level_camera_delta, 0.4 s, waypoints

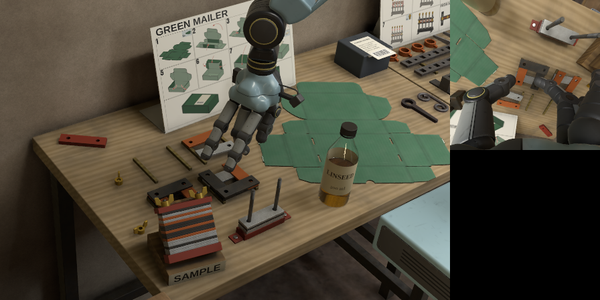R 135 896 1241, 2 100 -2, -62 -1 -78, 36, tips 0 -31 176, 30 124 157, 0 29 178, -30 124 157. Base. Camera 1030, 5 60 80, 100 -8 0

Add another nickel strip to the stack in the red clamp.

R465527560504442506501t500500500i500499501m500499500r500500500 B500500500
